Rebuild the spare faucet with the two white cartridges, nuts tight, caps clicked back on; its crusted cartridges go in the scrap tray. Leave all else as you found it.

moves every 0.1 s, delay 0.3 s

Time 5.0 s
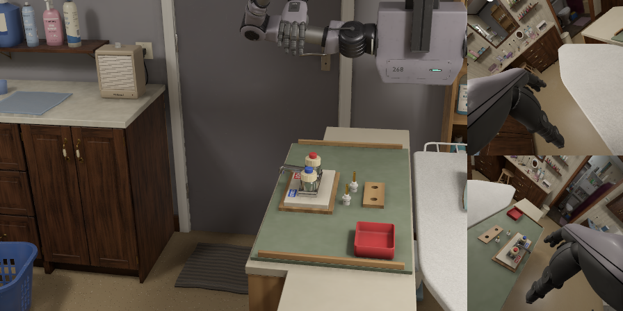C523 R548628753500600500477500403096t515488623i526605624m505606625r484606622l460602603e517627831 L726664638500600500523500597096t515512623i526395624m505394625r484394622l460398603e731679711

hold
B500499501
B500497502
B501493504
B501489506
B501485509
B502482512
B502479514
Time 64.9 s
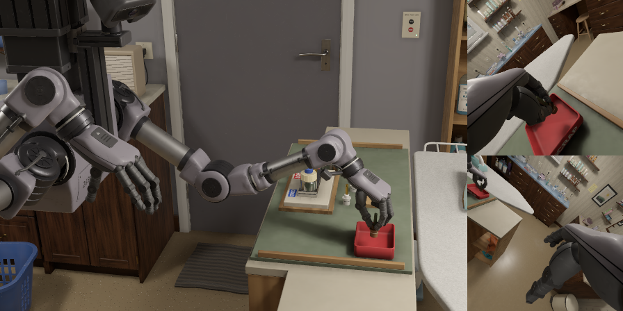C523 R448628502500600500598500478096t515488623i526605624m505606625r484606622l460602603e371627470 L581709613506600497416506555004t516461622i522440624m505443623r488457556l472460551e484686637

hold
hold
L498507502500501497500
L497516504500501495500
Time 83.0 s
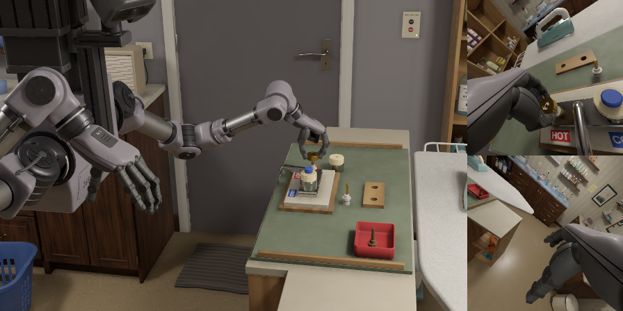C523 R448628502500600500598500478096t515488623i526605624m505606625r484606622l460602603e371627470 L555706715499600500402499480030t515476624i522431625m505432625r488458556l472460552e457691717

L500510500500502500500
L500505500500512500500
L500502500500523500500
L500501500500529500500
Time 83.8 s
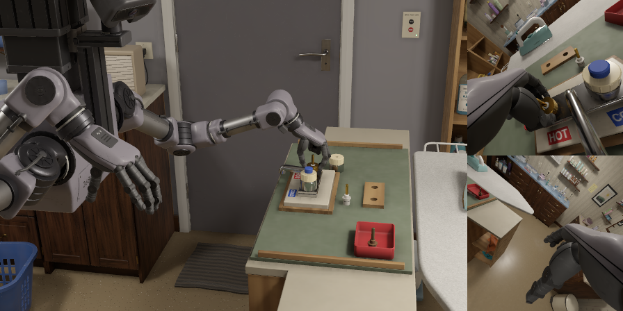C523 R448628502500600500598500478096t515488623i526605624m505606625r484606622l460602603e371627470 L555713715499600501401499517030t515477624i522431625m505432625r488458556l472460552e454687722

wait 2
Lt500491498i500505499m500503499
Lt500501500i500501500m500501500
L500501500500500501500i500499500m500499500
hold
L499501500500500500500t500500499i500499500m500499500
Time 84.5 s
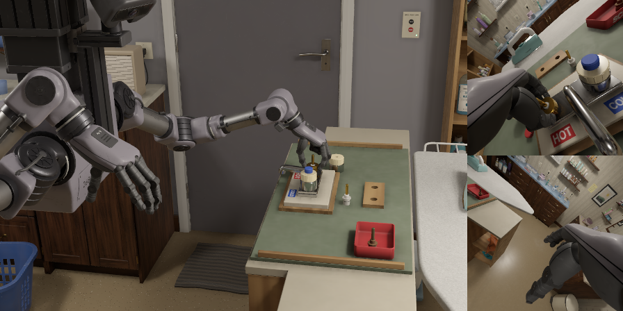C523 R448628502500600500598500478096t515488623i526605624m505606625r484606622l460602603e371627470 L555713715500600501403500523032t516478624i522431626m505432625r488458556l472460552e453686723

L499501502500500499500t500501500i500499500m500499500
L495501515t500502500i500497500m500497500
L491501524
L489500502t500501500m500499500
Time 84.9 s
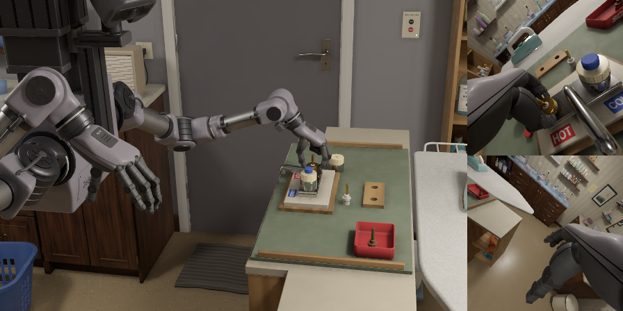C523 R448628502500600500598500478096t515488623i526605624m505606625r484606622l460602603e371627470 L555713715500600501403500523035t516479624i523428626m505430625r488458556l472460552e453686723

L491500471t500499500i500505499
L506501462499500500500t500499500i499509499
L519502478i499511499
L523501513i500503500m500507498
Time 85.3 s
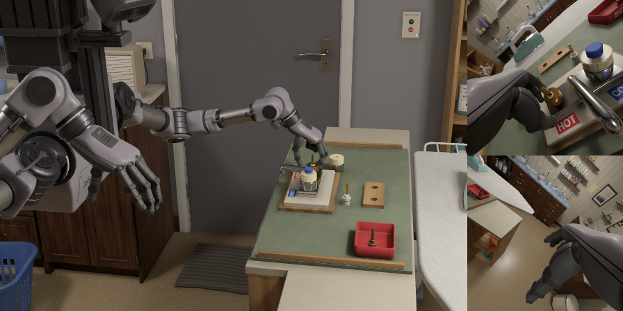C523 R448628503500600500598500478096t515488623i526605624m505606625r484606622l460602603e371627470 L552713716501600501403500523045t516480624i524419626m505423626r488458556l472460552e449683728

L514499540i500499500m500501499r500501502l500501502
L494499541m500499500
L479498518t496490499
L475501483t499497500m500498501r500501504l500501503
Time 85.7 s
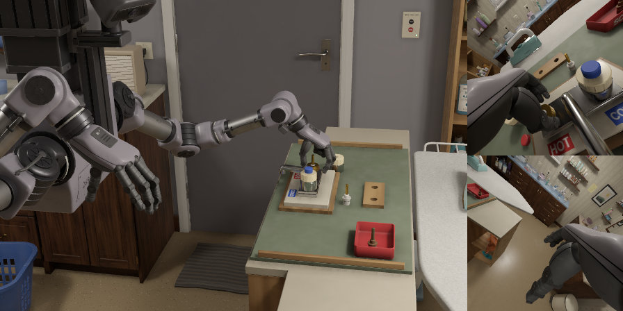C523 R448628502500600500598500478096t515488623i526605624m505606625r484606622l460602603e371627470 L558714717499600500403499523044t519488625i523428625m505429624r488458556l472461552e458687720

L486500461r500501506l500501504
L506501459t500501500
L519502477i499510499l500500502
L524500513i500503500m500505499r500500501
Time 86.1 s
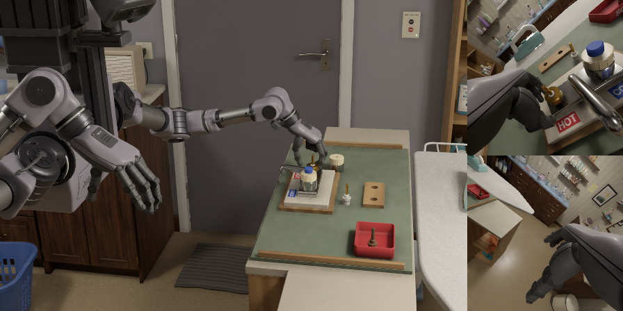C523 R448628503500600500598500478096t515488623i526605624m505606625r484606622l460602603e371627470 L552712716501600501403500522043t515479624i524418626m505424626r489460561l473462556e449683728

L516499540i500501500
L495499541t496493500i500499500m500501500
L479498519t496489499
L475501483t499497500m500499500r500500501l500500501
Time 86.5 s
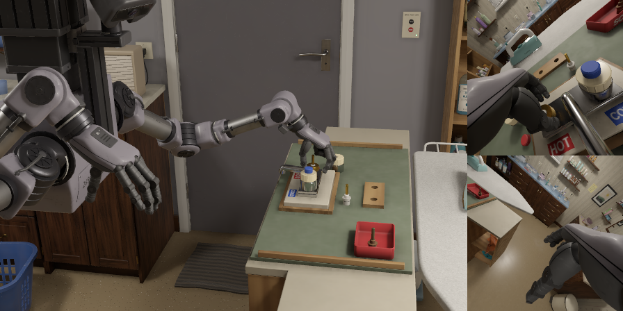C523 R448628502500600500598500478096t515488623i526605624m505606625r484606622l460602603e371627470 L558714717499600500403499523046t518488625i523428625m505427625r489460564l473462558e458687720

L486501461r500500502
L507501460t501501500l500500501
L520501477i499511499
L523500513i500503500m500505499
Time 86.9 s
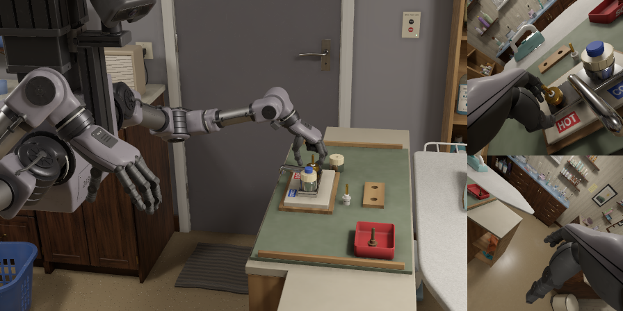C523 R448628503500600500598500478096t515488623i526605624m505606625r484606622l460602603e371627470 L552713716501600501403500522043t514479624i524418626m505423626r489460565l473462559e449683728

L515499540m500501500
L495499542i500499500
L480498518t496490499i500499500
L475501483t499497500
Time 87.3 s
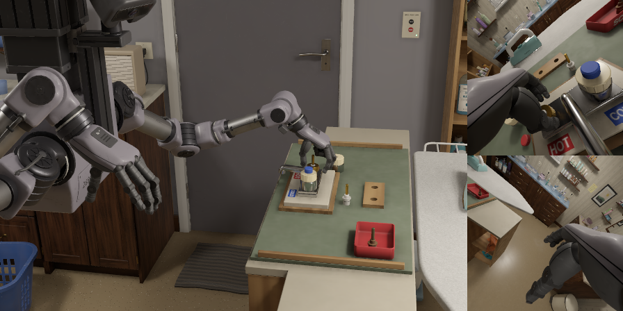C523 R448628502500600500598500478096t515488623i526605624m505606625r484606622l460602603e371627470 L558714717499600500403499523045t518488625i523428625m505427625r489460566l473462559e457687720

L485501461
L506501460t500501500
L520502478i499510499
L524500513i500503500m500505499
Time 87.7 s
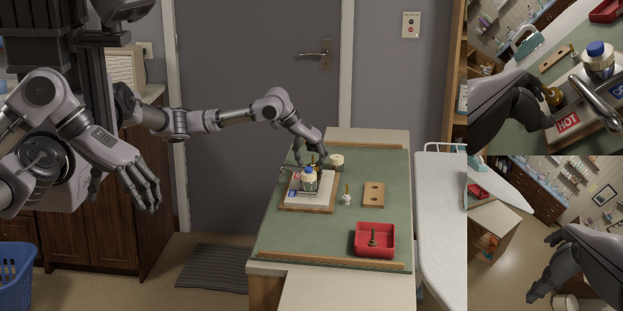C523 R448628503500600500598500478096t515488623i526605624m505606625r484606622l460602603e371627470 L552713716501600501403500523043t515479624i524418626m505423626r489460566l473462559e449683728

L516498539m500501500
L494499541t496492500i500499500
L479498520t497489500
L475501483t500497500
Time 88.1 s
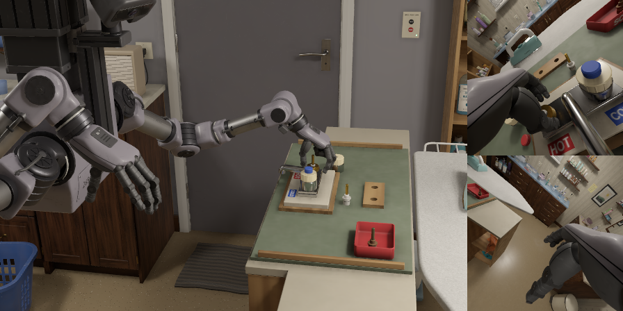C523 R448628502500600500598500478096t515488623i526605624m505606625r484606622l460602603e371627470 L558714717499600500403499523046t517488625i523427625m505427625r489460566l473462559e458687720

L486501460
L507501459t501501500
L520502478i499510499
L524500514i500503500m500505499
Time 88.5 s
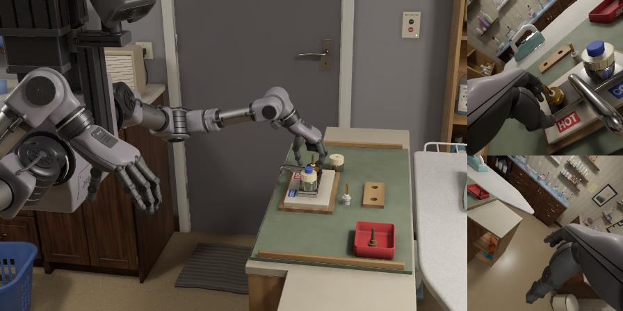C523 R448628503500600500598500478096t515488623i526605624m505606625r484606622l460602603e371627470 L552713716501600501403500522043t515479624i524418626m505423626r489460566l473462559e449683728

L515499540
L495499541t495493499i500499500
L480498519t495489499m500499500
L475501482t499497500
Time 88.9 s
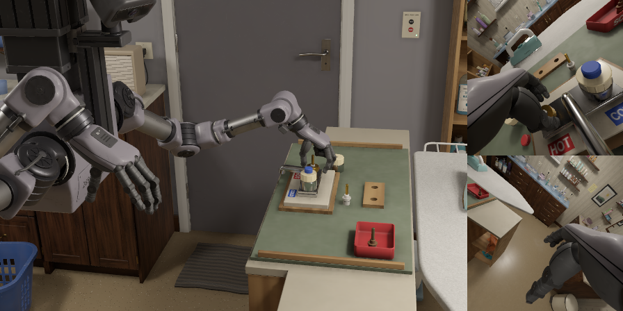C523 R448628502500600500598500478096t515488623i526605624m505606625r484606622l460602603e371627470 L558714717499600500403499523046t518488625i523427625m505427625r489460566l473462559e458687720

L486501461t501500500
L506500459t501501500
L520501478i499510499m500504499
L524500514i500503500m500505499
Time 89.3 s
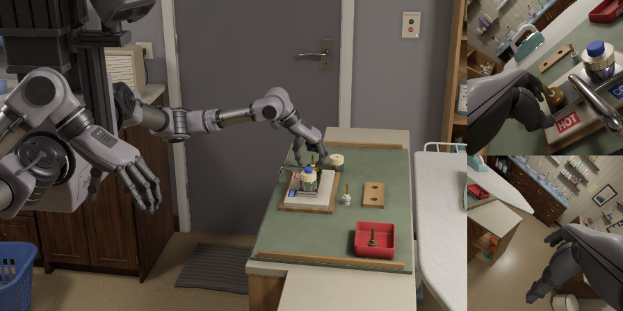C523 R448628503500600500598500478096t515488623i526605624m505606625r484606622l460602603e371627470 L552713716501600501403500523043t515479624i524418626m505423626r489460566l473462559e449683728

L516499537m500501500
L499499525i500499500
L488498494t496488499i500499500
L485502483t499497500
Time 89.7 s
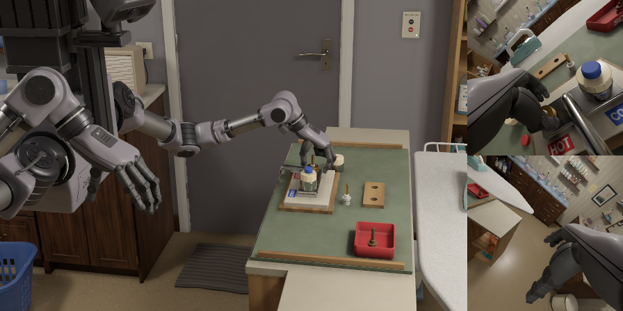C523 R448628502500600500598500478096t515488623i526605624m505606625r484606622l460602603e371627470 L559714717499600500403499523047t518489625i523427625m505427625r489460566l473462559e458687719

Lt501498500
Lt501500500
hold
hold
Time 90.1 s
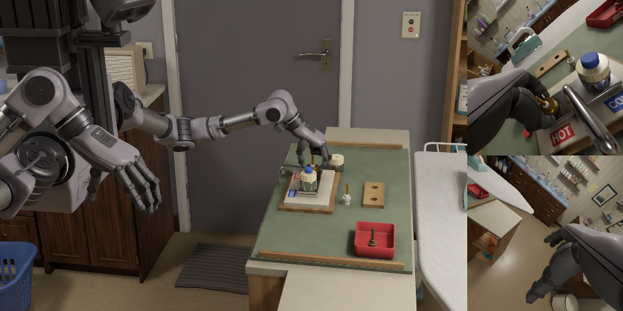C523 R448628502500600500598500478096t515488623i526605624m505606625r484606622l460602603e371627470 L555713715500600500403500523037t514479624i523427625m505427625r489460566l473462559e453686723

L495500515
L490500524
L488499502
L491500470i500505500
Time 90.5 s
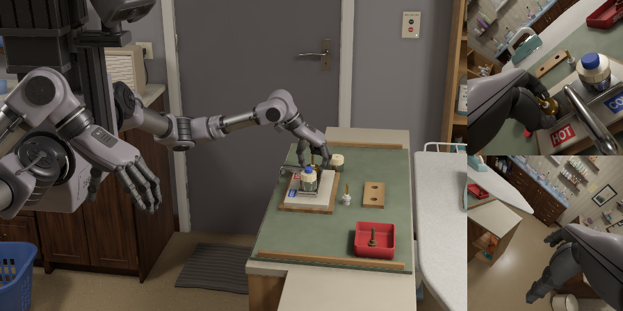C523 R448628502500600500598500478096t515488623i526605624m505606625r484606622l460602603e371627470 L555713716500600500403500523038t515479624i523426625m505427625r489460566l473462559e452685725

L505502462i499510499
L519503478i499511499m500505499
L523501512i500502500m500506499
L515499539i500499500m500501500
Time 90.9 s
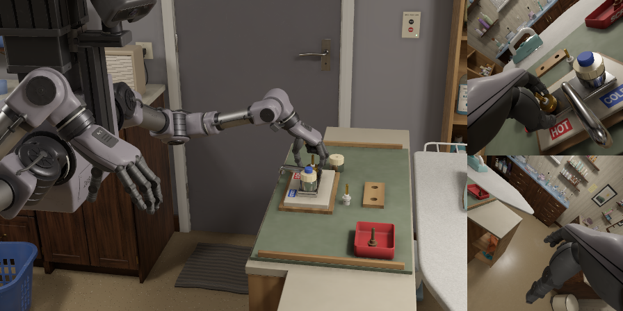C523 R448628502500600500598500478096t515488623i526605624m505606625r484606622l460602603e371627470 L553713712501600501403500523041t515479624i523426625m505422626r489460566l473462559e450686725

L495499542i500498500
L480498520t495490499
L475501483t499497500
L485501461t500499500
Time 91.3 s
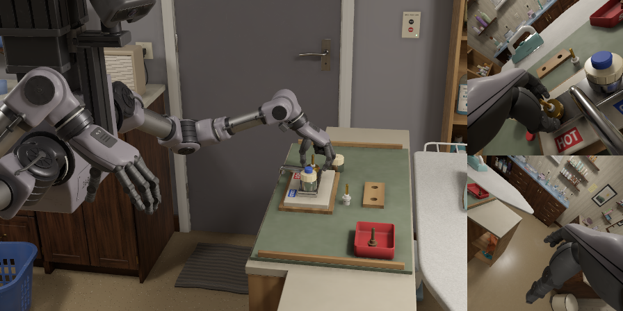C523 R448628503500600500598500478096t515488623i526605624m505606625r484606622l460602603e371627470 L558713721500600500403500523040t516482625i523427625m505427625r489460566l473462559e456685723

L506501459t500501500
L519502476i499511499
L523501513i500503500m500506499
L515499538i500500501m500501499
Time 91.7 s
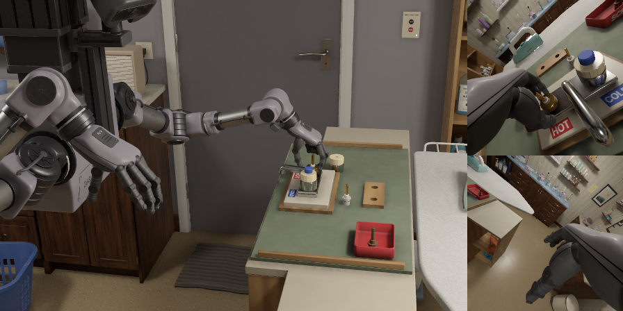C523 R448628502500600500598500478096t515488623i526605624m505606625r484606622l460602603e371627470 L553713711500600501403500523041t515479624i523425625m505422626r489460566l473462559e451686725

L495499540t496493499i500499500
L480497518t497490499
L476501483t500497500
L486501461t501500500
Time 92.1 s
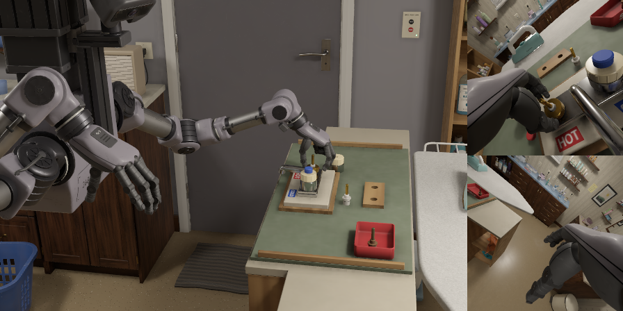C523 R448628502500600500598500478096t515488623i526605624m505606625r484606622l460602603e371627470 L558713721500600500403500523040t515482624i523427626m505427625r489460566l473462559e455685723

L506502458
L519504476t500501500i499510499m500503500
L523501513i500503500m500505500
L516498538i500500501m500501500
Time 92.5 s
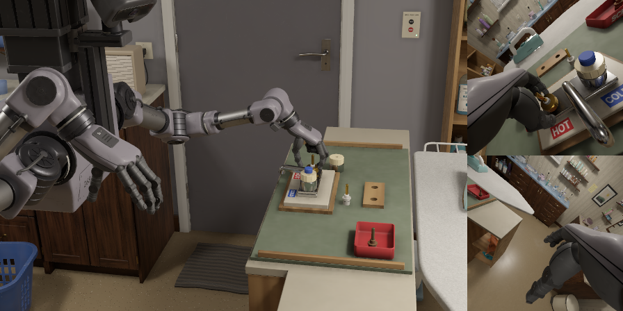C523 R448628502500600500598500478096t515488623i526605624m505606625r484606622l460602603e371627470 L553713711500600501403500523041t515479624i523425625m505422625r489460566l473462559e451686725

L495499540i500499500
L480497519t496491499
L475501484t499497500
L485501461t500499500
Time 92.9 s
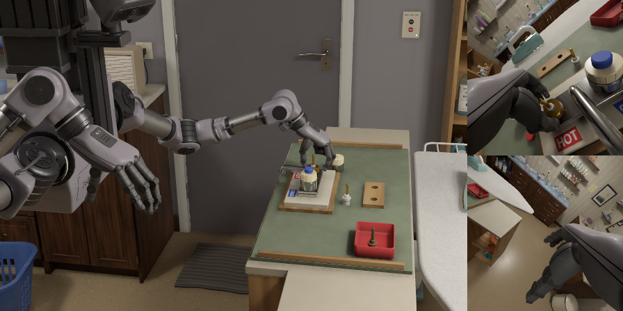C523 R448628502500600500598500478096t515488623i526605624m505606625r484606622l460602603e371627470 L558713721500600500403500523040t515482624i523427626m505427625r489460566l473462559e456685723

L506502458
L519504475i499512499
L523501512t500501500i500503500m500506499
L516498536m500501500
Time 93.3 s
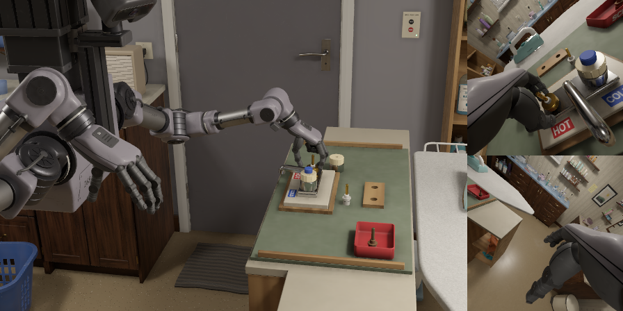C523 R448628503500600500598500478096t515488623i526605624m505606625r484606622l460602603e371627470 L553713712501600501403500522041t515479624i523425625m505422626r489460566l473462559e451686725

L499500524i500499500
L489499496501497499500t495490499i500499500
L486503482500476500500t499497500
L494502492500458500500t500499500
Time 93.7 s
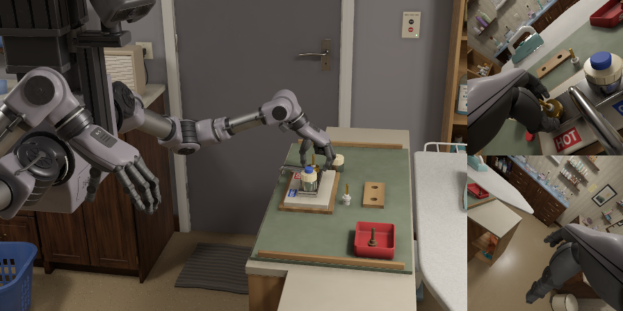C523 R448628503500600500598500478096t515488623i526605624m505606625r484606622l460602603e371627470 L558713719500600500403500523040t515482624i523428625m505427625r489460566l473462559e456686721

L500499498500466500500
L501499500500486500500
hold
hold
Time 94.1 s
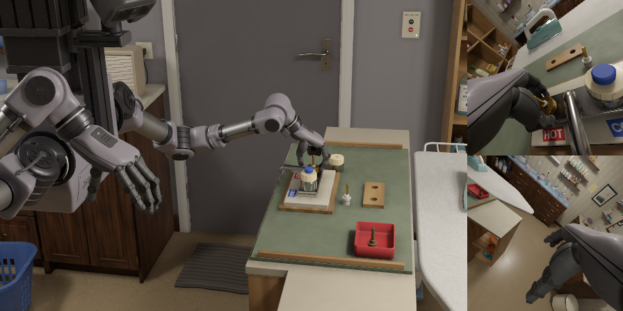C523 R448628502500600500598500478096t515488623i526605624m505606625r484606622l460602603e371627470 L555714714500600500401500483038t514479624i523426625m505427625r489460566l473462559e454694717

L500500499
hold
hold
hold
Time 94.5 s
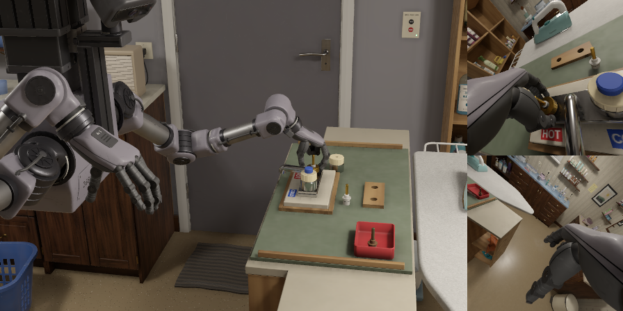C523 R448628502500600500598500478096t515488623i526605624m505606625r484606622l460602603e371627470 L555714714500600500402500480038t514479624i523427625m505427625r489460566l473462559e454694716

L501500500t501497500i500503500m500503500
Lt501496500i500504500m500505500
L501500500t500496500i500504500m500505500
Lt500499500i500499500m500501500
Lt502478494i499510498m500510496r500500499l500500499
Lt505457481i498521493m500520491r500500497l500500497
Lt508446468i498529489m500527486
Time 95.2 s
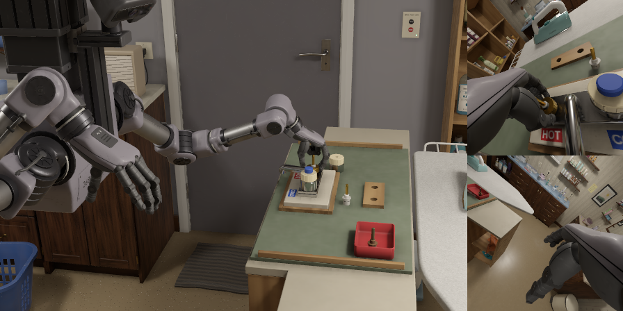C523 R448628502500600500598500478096t515488623i526605624m505606625r484606622l460602603e371627470 L555713714500600500402500480033t515477624i523429625m505430626r489460566l473462559e454694715

Lt507448469r500500497l500500498
Lt507447468i498529488m500528486r500500497l500500498
Ll500500498
Lr500500497l500500498
hold
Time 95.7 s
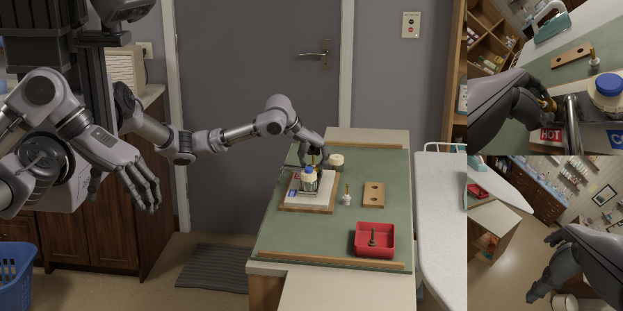C523 R448628502500600500598500478096t515488623i526605624m505606625r484606622l460602603e371627470 L555714714500600500402500480028t515474624i523430625m505430625r489460562l473462556e454694715

Lr500499497l500499498
L501500501500501500500
L501500501500507500500
L501500501500513500500r500499499l500499499
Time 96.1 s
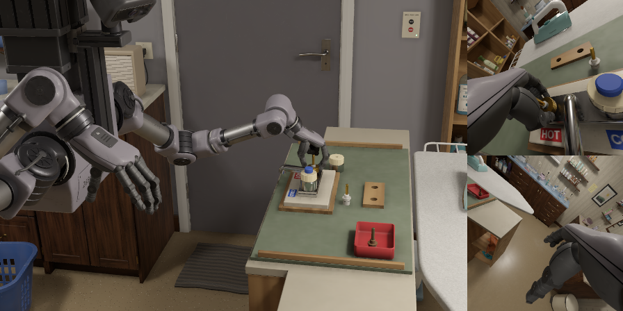C523 R448628502500600500598500478096t515488623i526605624m505606625r484606622l460602603e371627470 L555714714500600500402500480028t515474624i523431625m505430625r489460559l473462554e454694715

L501500501500516500500
L501500501500516499500
L501500501500513499500r500499499l500499499
L501500500500509500500
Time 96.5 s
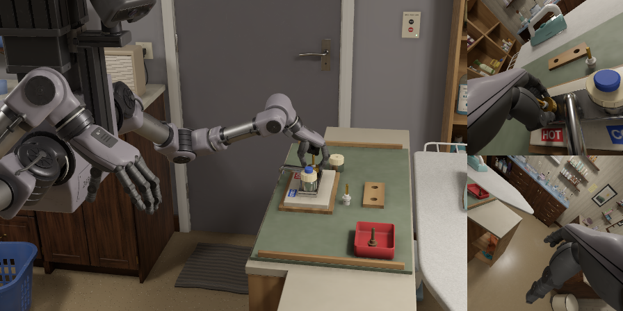C523 R448628502500600500598500478096t515488623i526605624m505606625r484606622l460602603e371627470 L555714714499600500400499491028t516474624i523431625m505431625r488458557l472461552e454692718

L501500499500507500500
L500500499500507499500
L500500499500507499500
L501499498500507500500
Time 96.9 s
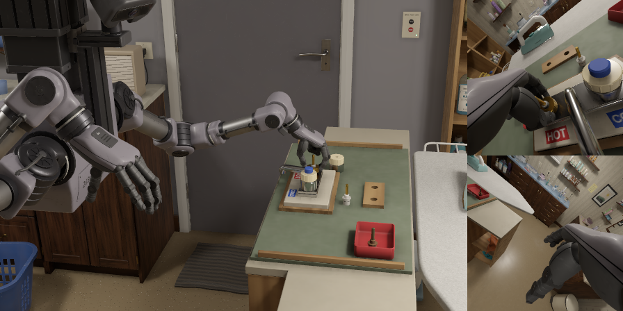C523 R448628503500600500598500478096t515488623i526605624m505606625r484606622l460602603e371627470 L555714715499600500400499506028t516474624i523430625m505432624r488457556l472460551e453689721

L501499498500506500500
L501500498499507500500
L500499498499507500500i497530488m500525487
L500499498500507500500
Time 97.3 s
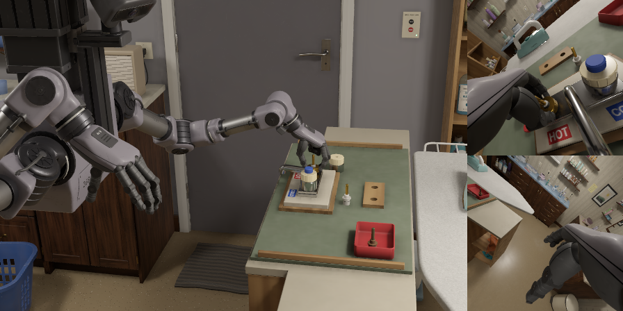C523 R448628503500600500598500478096t515488623i526605624m505606625r484606622l460602603e371627470 L555714715500600501401500514028t516474624i523430625m505432624r488457556l472460551e453688722

L500500497500507500500
L500500499500499500500
hold
hold
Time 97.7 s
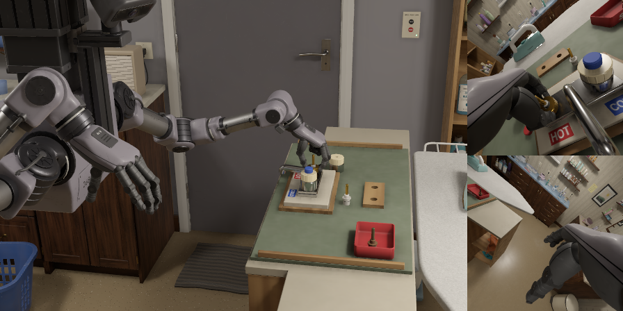C523 R448628502500600500598500478096t515488623i526605624m505606625r484606622l460602603e371627470 L555714715500600501402500521028t517474624i523430625m505433624r488457556l472460551e453687723

hold
hold
L500500499500506500500t505448468m500525488
L500500499500511500500
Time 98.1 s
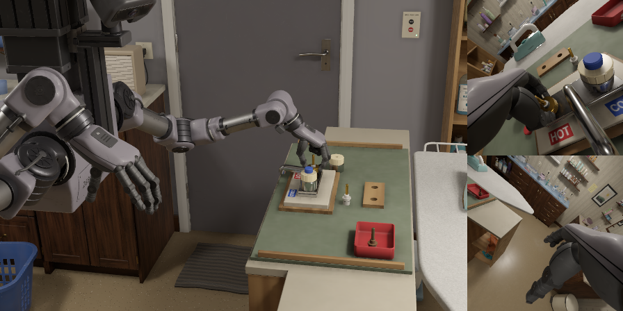C523 R448628502500600500598500478096t515488623i526605624m505606625r484606622l460602603e371627470 L555714715500600501402500518028t516474624i523430625m505432624r488457556l472460551e453687723

L500500499500514500500
L500500499499514500500
L500500499499511500500
L500500499500496500500
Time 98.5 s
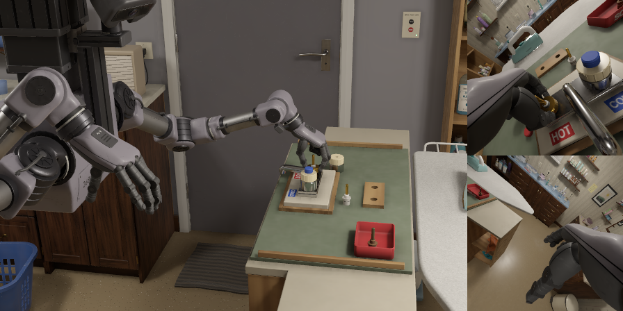C523 R448628503500600500598500478096t515488623i526605624m505606625r484606622l460602603e371627470 L555714715500600501404500527028t516474624i523429625m505433625r488457556l472460551e453686724

hold
hold
hold
hold
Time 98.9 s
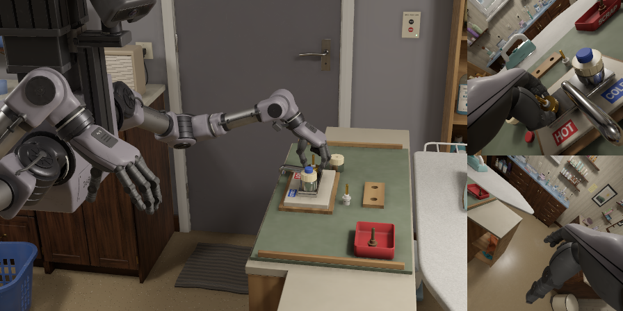C523 R448628502500600500598500478096t515488623i526605624m505606625r484606622l460602603e371627470 L555714715500600501404500529028t515474624i523429625m505433625r488457556l472460551e453685724

Lt502470489i499517496m500513495
L500500499500500500500t499500500i500501500m500501500
Lt500501500i500499500m500499500
L500501500500501501500
Lt500499500i500499500m500499500
L500499500t500500499i500499500m500499500
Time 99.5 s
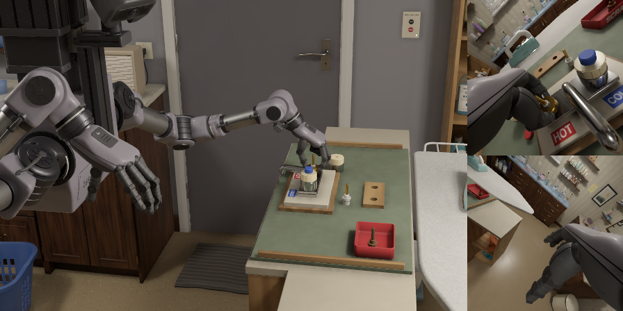C523 R448628502500600500598500478096t515488623i526605624m505606625r484606622l460602603e371627470 L555714715501600501404501528031t515476624i523428625m505432625r488457556l472460551e453686724

L500496500t500503499i500495500m500495500
L500491500t500509500i501491500m500491500r500502505l500501504
L501479501t500511500i501490500m500489500r500503506l501503505
L503471504t500510501i501490500m500489500r500502508l501502506
